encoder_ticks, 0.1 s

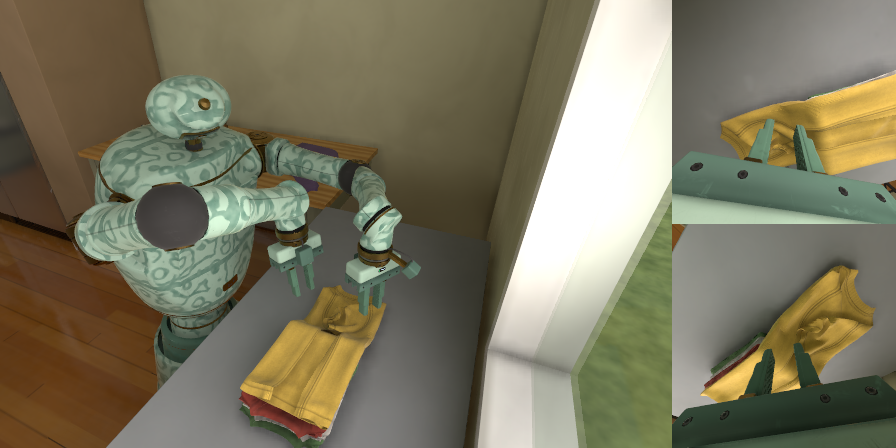R joints 133 13 -111 119 -105 84 -80, 422 -30 130, 18 -6 -98, 41 91 2, 28. L joints 101 5 -77 69 124 -119 78, 581 -14 131, 1 -7 -100, -43 -90 6, 28. Torso joints 206. Base. Camera 790 -578 710, -39 75 -53, 89 46 0
3563,2198,789,3401,853,3005,1141,28,3200,2105,1167,2833,3455,697,2937,28,206,0,0,2048

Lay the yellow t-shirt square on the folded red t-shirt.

3555,2156,802,3371,856,3027,1229,28,3179,2147,1193,2875,3453,691,2851,25,206,0,0,2048
